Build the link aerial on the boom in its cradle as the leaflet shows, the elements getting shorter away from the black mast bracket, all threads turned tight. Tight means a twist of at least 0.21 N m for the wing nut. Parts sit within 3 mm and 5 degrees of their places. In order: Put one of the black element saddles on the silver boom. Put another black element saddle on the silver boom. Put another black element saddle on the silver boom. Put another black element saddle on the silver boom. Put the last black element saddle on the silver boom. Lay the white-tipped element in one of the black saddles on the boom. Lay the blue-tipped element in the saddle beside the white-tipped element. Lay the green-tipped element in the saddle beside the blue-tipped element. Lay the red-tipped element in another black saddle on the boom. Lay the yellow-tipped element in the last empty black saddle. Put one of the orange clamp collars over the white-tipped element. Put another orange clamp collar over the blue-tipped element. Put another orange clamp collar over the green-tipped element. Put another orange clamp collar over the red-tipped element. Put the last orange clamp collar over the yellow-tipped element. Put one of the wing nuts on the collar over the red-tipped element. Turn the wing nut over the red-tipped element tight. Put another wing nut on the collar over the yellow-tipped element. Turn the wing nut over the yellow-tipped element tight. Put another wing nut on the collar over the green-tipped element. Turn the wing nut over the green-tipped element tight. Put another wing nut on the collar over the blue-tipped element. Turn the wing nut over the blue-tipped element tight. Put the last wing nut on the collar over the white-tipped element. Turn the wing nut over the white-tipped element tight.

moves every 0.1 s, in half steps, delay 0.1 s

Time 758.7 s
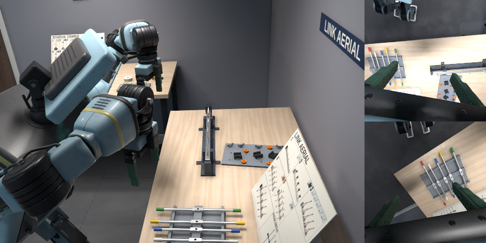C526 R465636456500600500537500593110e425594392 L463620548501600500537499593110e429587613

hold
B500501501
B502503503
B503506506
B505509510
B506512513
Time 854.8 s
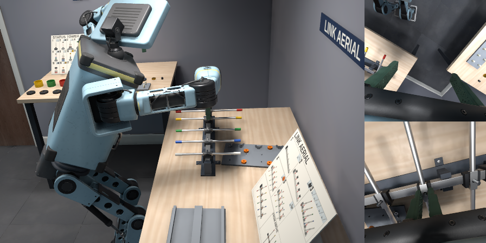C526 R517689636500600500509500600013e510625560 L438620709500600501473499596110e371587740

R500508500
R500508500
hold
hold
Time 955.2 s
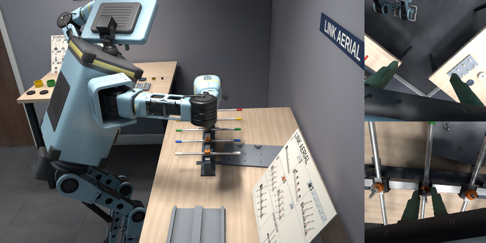C526 R515687611500600500524500403021e509629535 L412620721500600501456499590110e341587740

R500500500500500500497
R500500500500500500497
R500500500500500500497
R500500500500500500497
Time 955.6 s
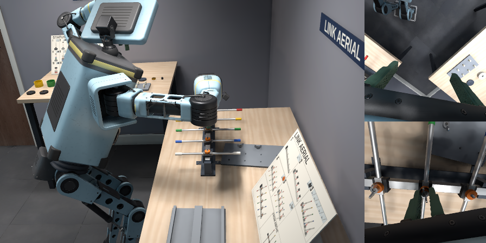C526 R515687611500600500524500403015e509629535 L412620721500600501456499590110e341587740

R500500500500500500497
hold
R500500500500500500497
R500500500500506500500
R500500500498540499500
R500500500498576499497e501496503
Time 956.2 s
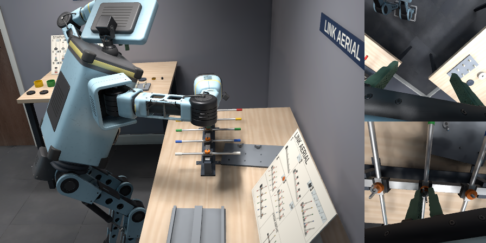C526 R515687611500600500518500402014e509629535 L412620721500600501456499590110e341587740

R500500500500594500500
R501500498500596500500
R501500498500596500500
R500500500498598499497e501498498
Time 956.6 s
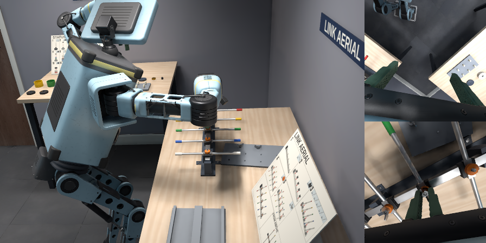C526 R515687611500600500451500413014e509630534 L412620721500600501456499590110e341587740

R500500500498598499500
R500500500500596500500
R500500500500596500500e499498497
R500500500499598502500
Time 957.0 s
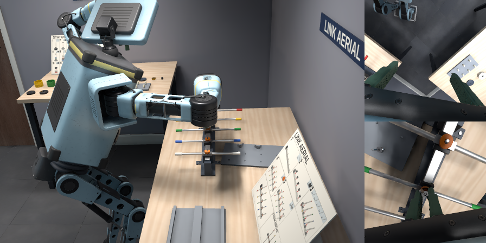C526 R515687611500600500406500467014e509629535 L412620721500600501456499590110e341587740

R500500500499600502500
R498500499500594500500
R498500499500560500500
hold
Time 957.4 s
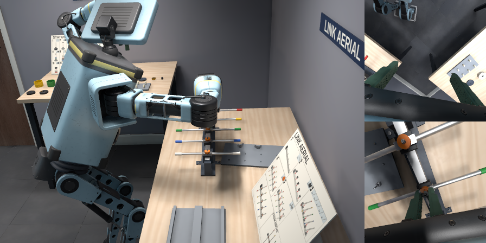C526 R515687611500600500405500533015e509630535 L412620721500600501456499590110e341587740

R498500499499508502506
hold
hold
hold
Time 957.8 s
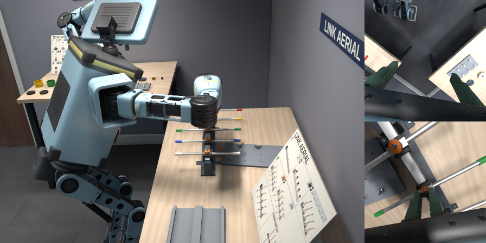C526 R515687611500600500407500536015e509630535 L412620721500600501456499590110e341587740

R498500499500502500510
R498500499500502500509
hold
hold
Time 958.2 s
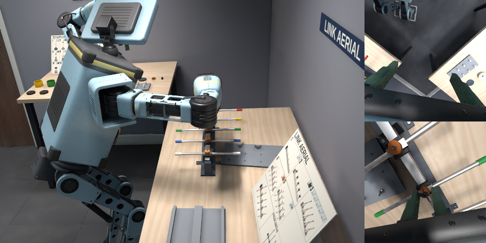C526 R515687611500600500407500537024e509630534 L412620721500600501456499590110e341587740

R502480501500504500500e501484503
R502442501500508500500e501468503
R521426495500522500500e498466495
R555446482500544500500e497476494
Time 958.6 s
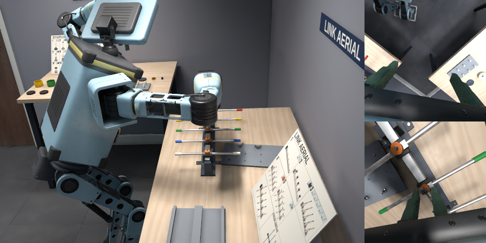C526 R516679611500600500409500542024e509625534 L412620721500600501456499590110e341587740

R585482473500560500500
R599516469500564500500
R604538468500564500500
R604544468498564499500
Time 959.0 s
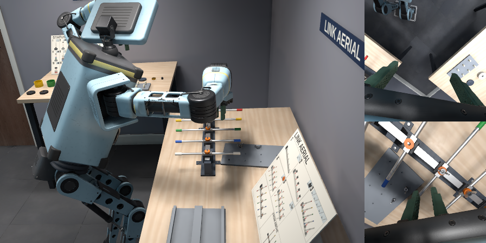C526 R534677605500600500436500577024e509626533 L412620721500600501456499590110e341587740

R604544468498564499500
R604544468499564497500e509512525
R601548468499564497500
R596556470499564497500
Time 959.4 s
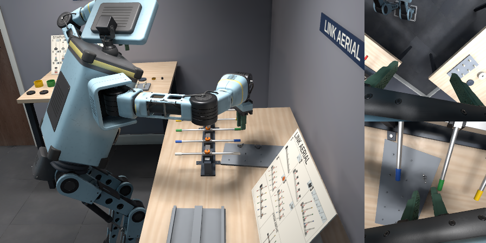C526 R557687598499600499480500598024e511630539 L412620721500600501456499590110e341587740

R571566477499556497500
R538574489499540497500
R513560498501524498500
R502530501501510498500
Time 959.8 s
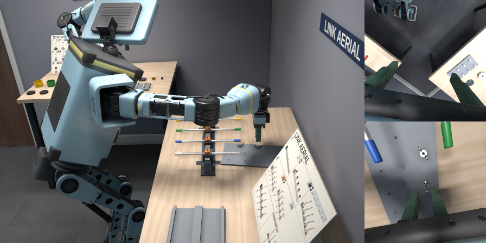C526 R569701594499600499516501599024e512637545 L412620721500600501456499590110e341587740

hold
hold
hold
R499518502
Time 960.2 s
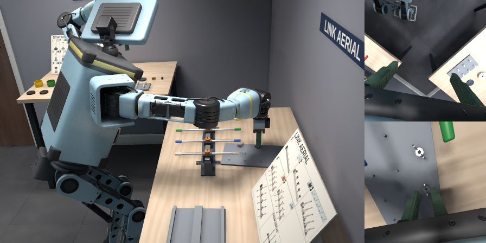C526 R569703594500600500519500598024e512637545 L412620721500600501456499590110e341587740

R498532504
R498532504500498500500
R499520502
R500510500
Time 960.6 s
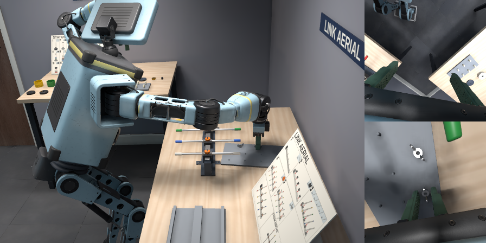C526 R569709594500600500518500598024e511640546 L412620721500600501456499590110e341587740

hold
hold
R500504500500500500476
hold
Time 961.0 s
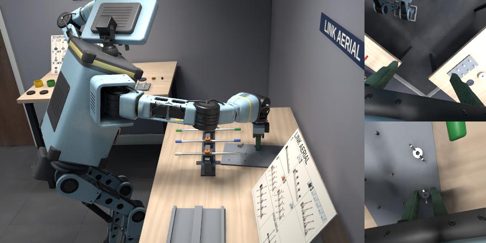C526 R569709595500600500518500598022e511640546 L412620721500600501456499590110e341587740

hold
hold
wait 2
R481474506500498500500e500478484
R459444512
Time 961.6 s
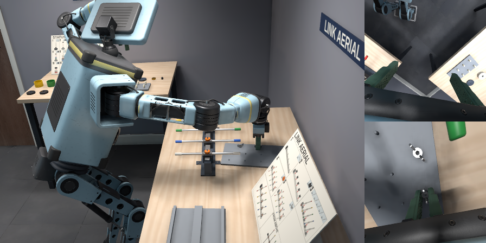C526 R568709595500600500518500598014e511638544 L412620721500600501456499590110e341587740

R438428519500496500500
R418432521499494502500
R407436520499494502500
R402442513501496503500
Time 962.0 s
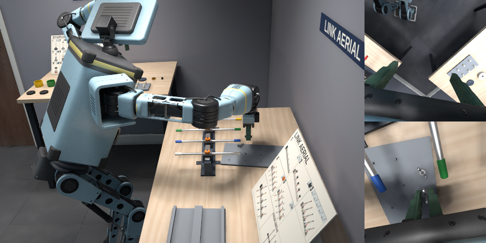C526 R554694599501600500514500599014e509632535 L412620721500600501456499590110e341587740

R397452497501496503500e483478452
R396464478499494502500e475480441
R398480458499494502500e469490435
R403490448501496503500e460496426
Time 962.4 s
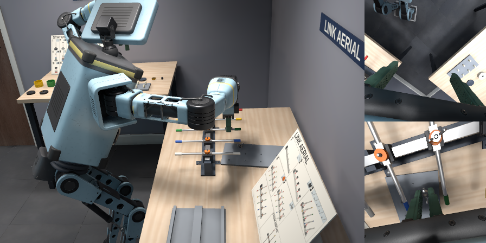C526 R532685597501600500510500599014e504628523 L412620721500600501456500590110e341587740

R415498447501496503500e459500432
R433498457499496502500
R459502475
R486500492
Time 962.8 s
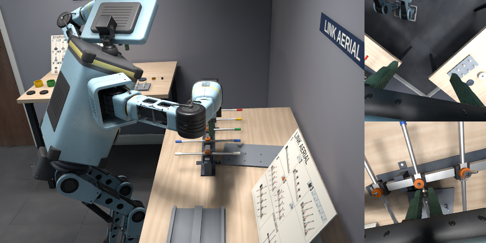C526 R515684587501600500508500600014e497628512 L412620721500600501456499590110e341587740

hold
hold
R496502498
R492504498
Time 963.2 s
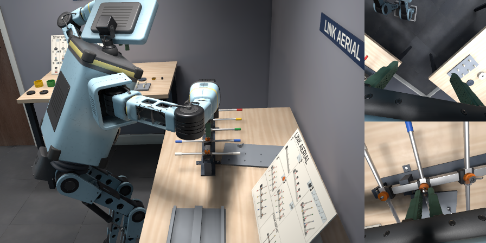C526 R514684586500600499508501600014e497628512 L412620721500600501456499590110e341587740

R494506499
R497506501
R500508500
R500508500502502501500
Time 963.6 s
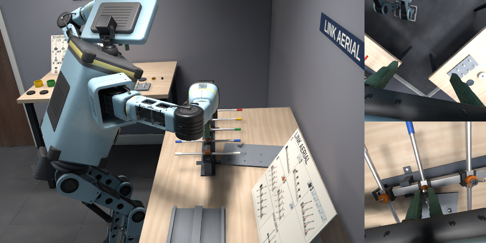C526 R513685586500600499508501600014e497629511 L412620721500600501456499590110e341587740

R500506500502512501500
R500506500500526500500
R500504500500552500500
R500502500500574500500
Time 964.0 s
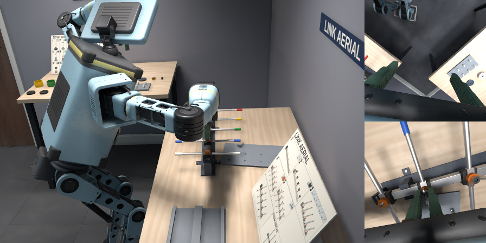C526 R513687586500600500522500598014e496629511 L412620721500600501456499590110e341587740

R500502500498586499500e502496501
R500502500497582501500
R500502500499552502500
hold
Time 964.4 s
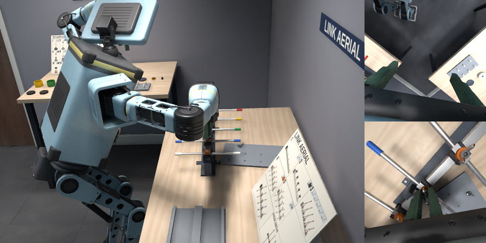C526 R513687586500600500572500569014e497629511 L412620721500600501456499590110e341587740

R500502500500504500500
hold
hold
R500502500500500500510
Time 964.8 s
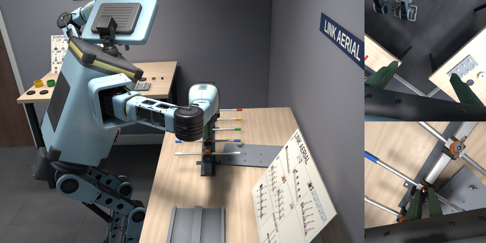C526 R513687586500600500575500566014e497629511 L412620721500600501456499590110e341587740

R500502500500500500509
hold
hold
R500498500
R500484500
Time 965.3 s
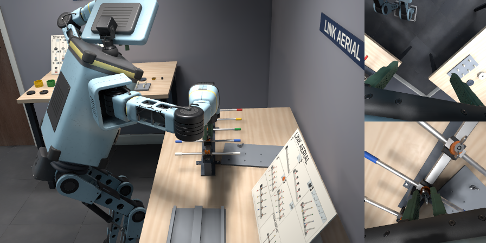C526 R513687586500600500575500566023e497629511 L412620721500600501456499590110e341587740

R500470500
R499468502
R503474504500500500477
R517488514
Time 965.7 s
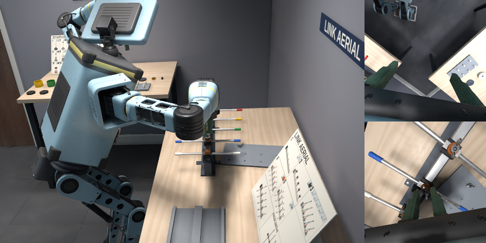C526 R513681586500600500575500566021e497627511 L412620721500600501456499590110e341587740

R531502523
R522518519
R508528502500494500500
R508520477500472500500
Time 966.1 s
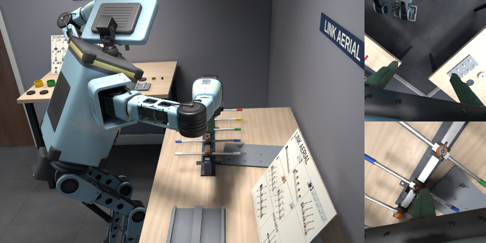C526 R518683590500600500574500567000e499629515 L412620722500600501456499590110e341587740

R508506459500450500500
R491500454501438498500e469494461
R470500459501436498500e466494459
R454500480500436500500e477496471
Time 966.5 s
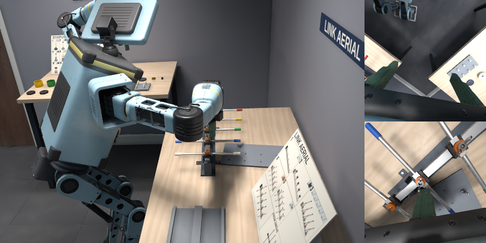C526 R517684582501600500544500590000e493628507 L412620721500600501456499590110e341587740

R446502507499436502500
R457500533499436502500
R477500551499438502500
R507500554500438500500
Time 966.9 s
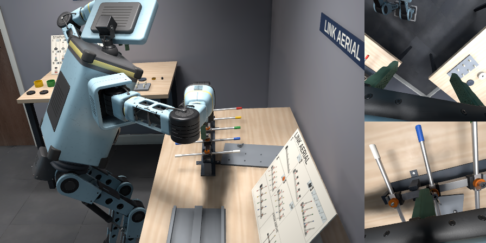C526 R508685584500600500498500600000e496629510 L412620721500600501456499590110e341587740

R533500548502436501500
R549500522502436501500e518494526
R555500496501436498500
R543500467501436498500
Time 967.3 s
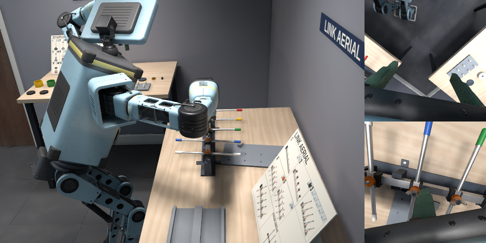C526 R515685592500600500451500587000e500628516 L412620722500600501456499590110e341587740

R525500450500438500500
R497500446500438500500
R470500454500436500500
R450500475500436500500
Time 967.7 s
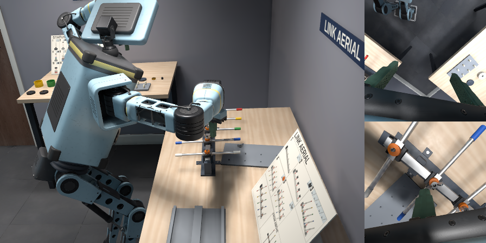C526 R518685582500600500417500555000e494629508 L412620721500600501456499590110e341587740

R444500502500436500500
R454502530500436500500e513494514
R473500549500436500500
R503500554500436500500
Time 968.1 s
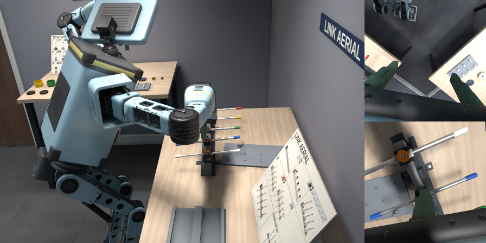C526 R508685584501600500400501510000e496628510 L412620721500600501456499590110e341587740

R526502548501436503500
R547500526500438500500
R556500501501438498500
R547500473503436499500
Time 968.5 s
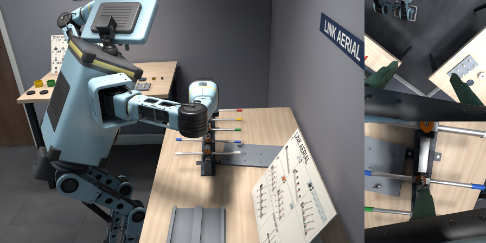C526 R515685592500600499407500463000e500629517 L412620722500600501456499590110e341587740

R528500452502436501500e477494467
R503500445501436498500e468492458
R474500452501436498500
R453500473500436500500
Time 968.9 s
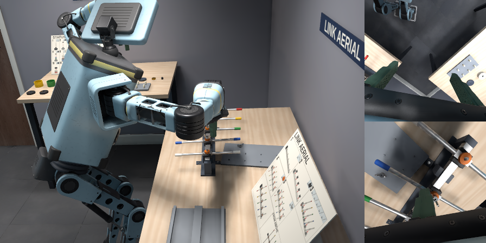C526 R518685582500600500436500424000e494628508 L412620721500600501456499590110e341587740

R445500497500436500500
R452502526500436500500
R466502545499436502500
R496500554500436500500e537496545
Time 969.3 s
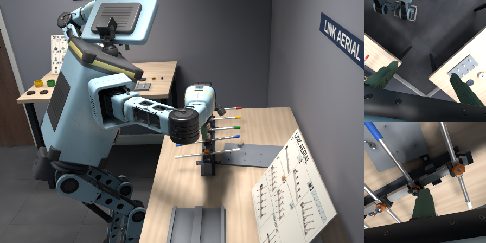C526 R508685584500600500479500402000e495629509 L412620721500600501456499590110e341587740

R522500551500436500500e535496549
R545500531500438500500e523498533
R554500504502438501500e508496511
R545500476503436499500
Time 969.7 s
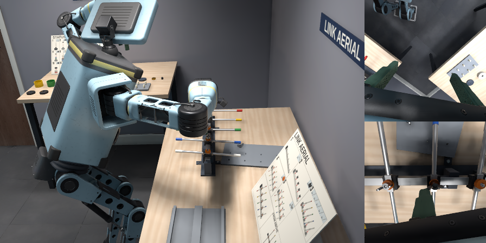C526 R514685592500600499526499404000e500628517 L412620722500600501456499590110e341587740

R526500460501440498500
R513500468501464498500
R505500487500488500500
R501500498
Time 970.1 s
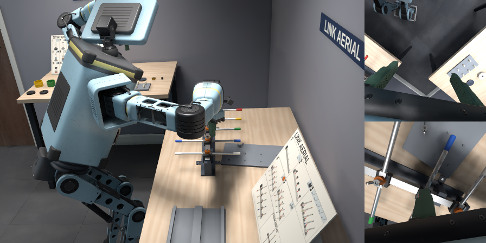C526 R519685586500600500557500418000e497628512 L412620721500600501456499590110e341587740

hold
hold
hold
hold
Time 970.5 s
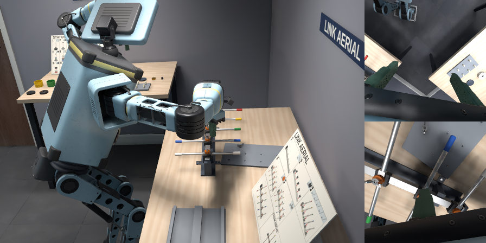C526 R519685586500600500557500418000e497628512 L412620721500600501456499590110e341587740

R498500499
hold
hold
hold
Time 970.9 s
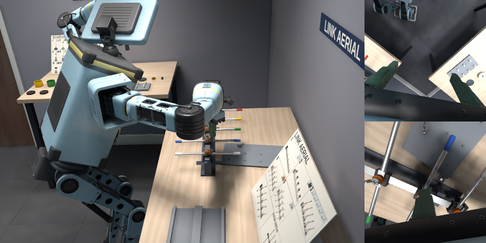C526 R519685586500600500557500418000e497628512 L412620721500600501456499590110e341587740

hold
R491500479
R478500461
R461500467
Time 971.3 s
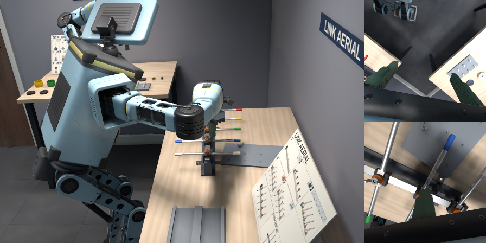C526 R518685583500600500557500418000e494628508 L412620722500600501456500590110e341587740

R448502488
R453500520
R467500544
R491500554
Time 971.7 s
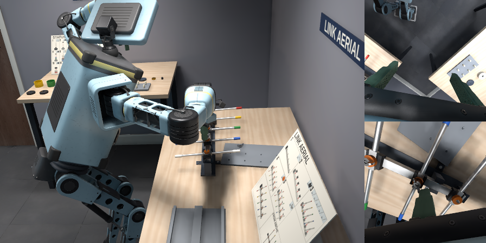C526 R508685583501600500557499418000e495629509 L412620721500600501456499590110e341587740

R517500552e536494547
R538500530
R548496508
R535484498
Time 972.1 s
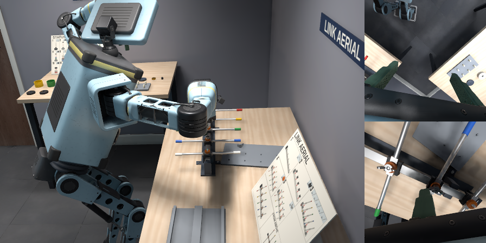C526 R513685591500600500557500418000e500628516 L412620722500600501456499590110e341587740

R514474496500500500524
R494480485
R486494472
R487502475
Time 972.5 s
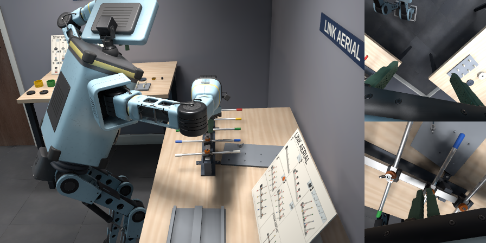C526 R515681589500600500557500418022e498627513 L412620722500600501456499590110e341587740

R492504485
R497502494
hold
hold
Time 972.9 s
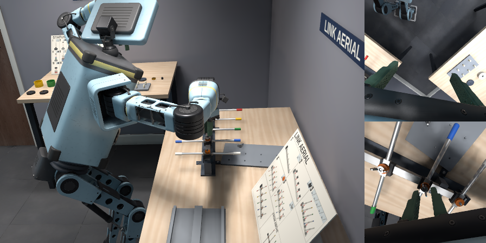C526 R513682586500600500557500418024e497627511 L412620721500600501456499590110e341587740

hold
hold
hold
hold
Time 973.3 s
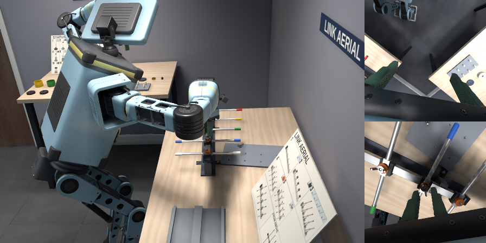C526 R513682586500600500557500418024e497627511 L412620721500600501456499590110e341587740

hold
hold
R502514501
R501526503
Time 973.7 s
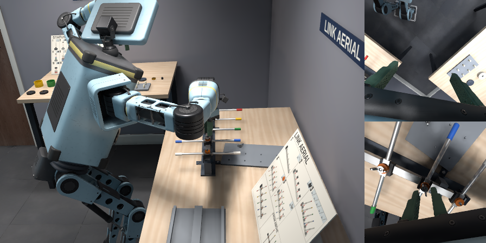C526 R513683586500600500557500418024e497628511 L412620721500600501456499590110e341587740

R499526502
R500516500
R500508500
hold
